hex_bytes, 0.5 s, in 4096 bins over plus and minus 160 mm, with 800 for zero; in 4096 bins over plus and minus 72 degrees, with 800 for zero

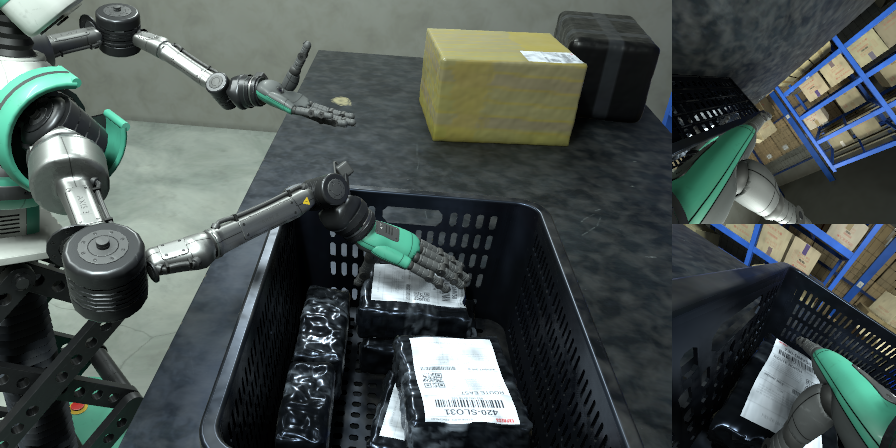R 134 624 905, 15 98 13, 98 -13 -12, 96, tips 16 -21 119, 27 144 97, 4 153 102, -17 144 97, -36 121 88. L -3 375 1236, 67 -72 -21, -66 -70 28, 96, tips 15 12 123, 27 -144 97, 4 -154 102, -18 -145 97, -35 -118 92. Camera 747, 2 50 87, 100 -4 0

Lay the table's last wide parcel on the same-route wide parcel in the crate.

84D8125488807E2801000800800800800800800800800800800800800800800800800800800800800800000800800800800800800800800800800800800800800800
